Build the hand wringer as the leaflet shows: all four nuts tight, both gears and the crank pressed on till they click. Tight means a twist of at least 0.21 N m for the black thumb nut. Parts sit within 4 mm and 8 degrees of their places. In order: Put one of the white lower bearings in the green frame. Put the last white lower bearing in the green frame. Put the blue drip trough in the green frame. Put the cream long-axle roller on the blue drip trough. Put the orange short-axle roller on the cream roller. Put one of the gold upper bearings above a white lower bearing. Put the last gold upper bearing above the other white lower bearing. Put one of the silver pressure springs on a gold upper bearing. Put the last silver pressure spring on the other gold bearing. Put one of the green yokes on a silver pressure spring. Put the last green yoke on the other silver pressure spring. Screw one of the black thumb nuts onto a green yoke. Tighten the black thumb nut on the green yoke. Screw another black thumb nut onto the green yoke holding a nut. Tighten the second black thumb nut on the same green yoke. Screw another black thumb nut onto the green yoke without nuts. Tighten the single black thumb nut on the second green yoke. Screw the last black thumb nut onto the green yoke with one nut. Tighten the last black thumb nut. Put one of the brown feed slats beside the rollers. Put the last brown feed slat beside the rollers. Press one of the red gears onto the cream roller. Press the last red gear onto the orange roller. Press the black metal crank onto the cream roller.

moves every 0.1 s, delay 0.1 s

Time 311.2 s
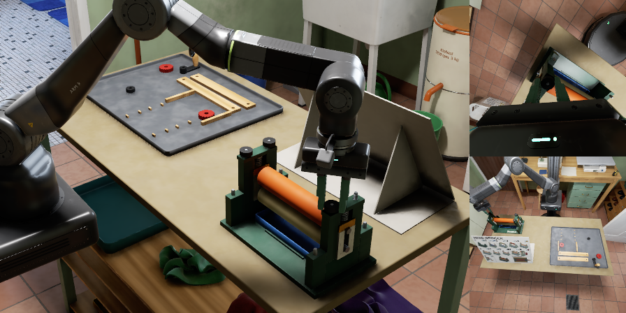C531 R545679501500600500410500545027e463595539

R498499501500551500500
R499499501500551500500
R499499501500552500500
R499499501500552500500
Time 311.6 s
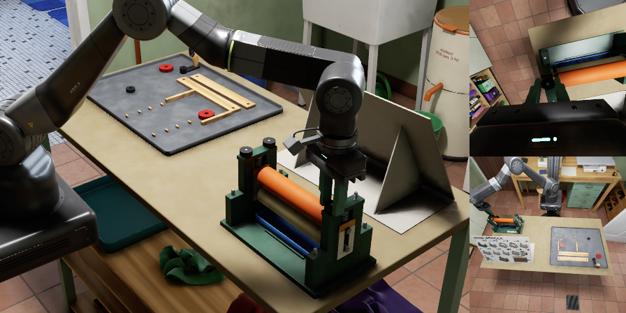C531 R545679501500600500468500595027e463595539

R499499501500540500500
R499499501500519500500
hold
hold
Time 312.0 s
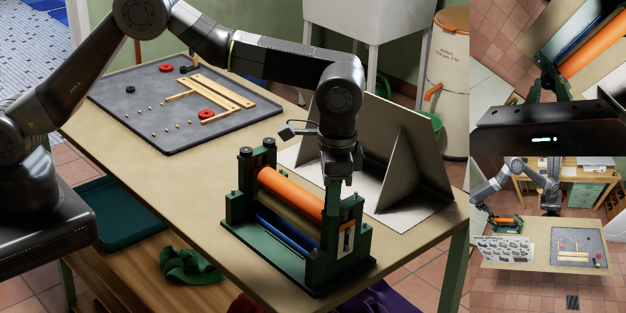C531 R545679501500600500504500600027e463595539

R499499501500500500510
R499499501500500500508
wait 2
R498499500500496500500
R498499500500476500500
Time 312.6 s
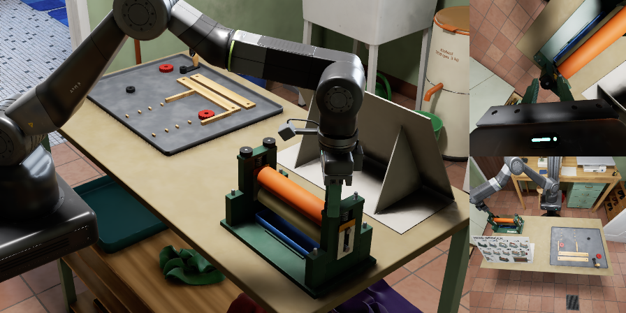C531 R545679501500600500503500600035e463595539

R498499500500456500500
R499499500500447500500
R499499500501445500500
R498499500501445500500
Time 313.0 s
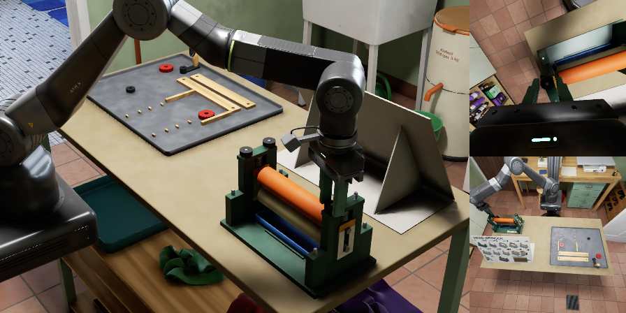C531 R545679501500600500442500582035e464596539

R498498500500445500500
R498498500500445499500
R499499501500445499500
R499499500500445500500
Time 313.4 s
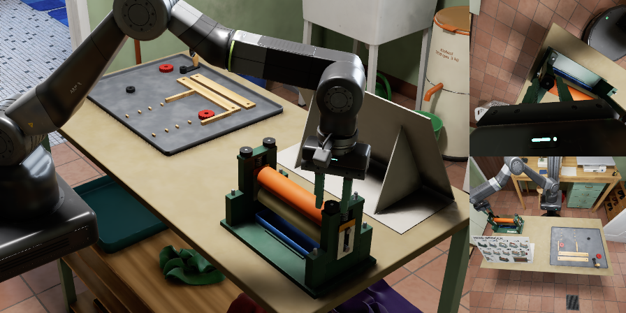C531 R545679501500600500401500513035e463595539

R499499500500445500500
R498499500500445500500
R498499500500445500500
R498499501500445500500
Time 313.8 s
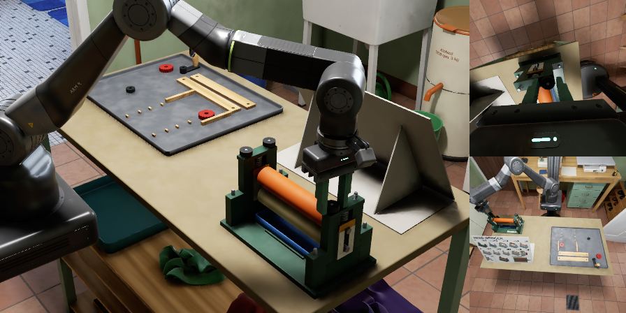C531 R545679501500600500424500435035e463595539

R499499501500445500500
R499498500500445500500
R498499500500449500500
R498499500500468500500
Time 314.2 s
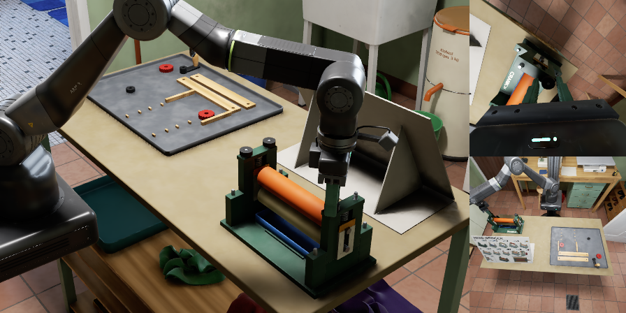C531 R545679501500600500496500400035e463595539

hold
hold
R499499500500500500465
hold
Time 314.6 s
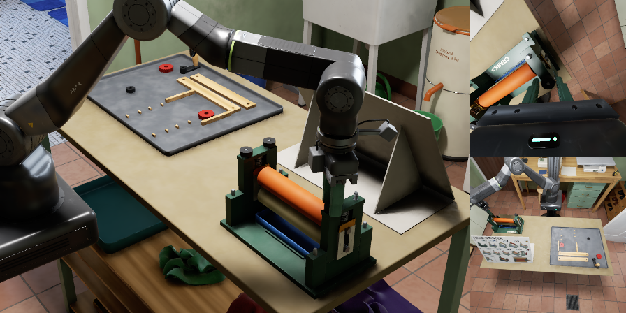C531 R545679501499600500515500401035e464596539

hold
hold
R498499501500504499500
R498499501500522499500
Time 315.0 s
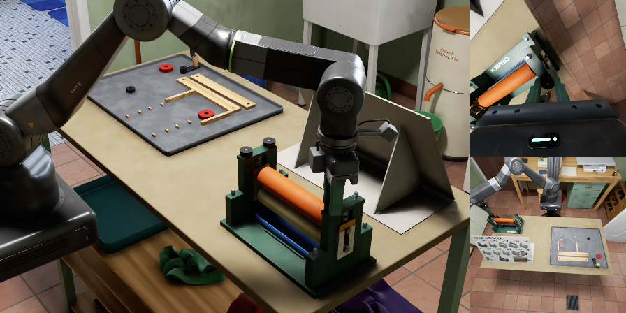C531 R545679501500600500513500401026e463595539

R498499501500542500500
R498499501500551500500
R498499501500553500500
R498499501500553500500
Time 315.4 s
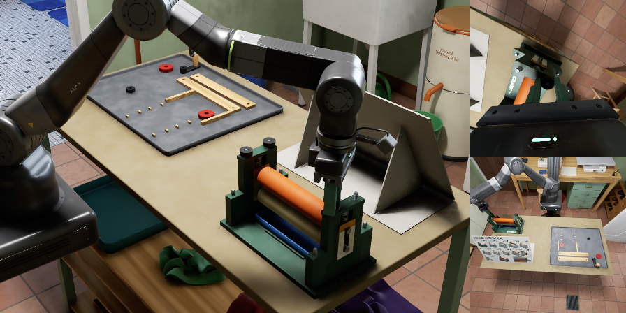C531 R545679501500600500446500416026e463595539

R498499501500553500500
R498499501500553500500
R498499501500553500500
R498499501500553500500
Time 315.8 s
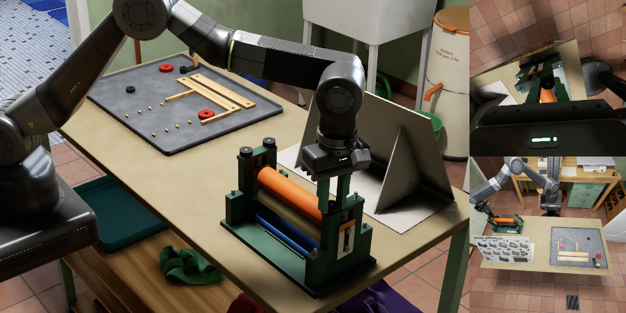C531 R545679501500600500402500479026e463595539

R498499501500552500500
R498499501500552500500
R499499501500553500500
R499499501500554500500
